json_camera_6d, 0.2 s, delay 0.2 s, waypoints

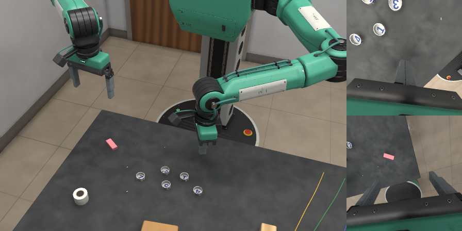R -234 -81 1051, -1 74 67, -90 -30 31, 110. L 87 101 1067, -2 75 66, -11 -66 74, 0. Camera 1630, 1 -75 -67
{"right": {"position": [-0.234, -0.081, 1.051], "rotation": [-0.432, 0.597, -0.676, -0.902, -0.298, 0.313], "gripper": 0.110}, "left": {"position": [0.087, 0.101, 1.067], "rotation": [-0.994, 0.056, -0.091, -0.105, -0.661, 0.743], "gripper": 0.000}}

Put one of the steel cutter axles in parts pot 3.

{"right": {"position": [-0.234, -0.080, 1.051], "rotation": [-0.432, 0.596, -0.676, -0.902, -0.297, 0.314], "gripper": 0.110}, "left": {"position": [0.014, 0.124, 1.043], "rotation": [-0.983, -0.134, 0.126, 0.183, -0.650, 0.738], "gripper": 0.000}}
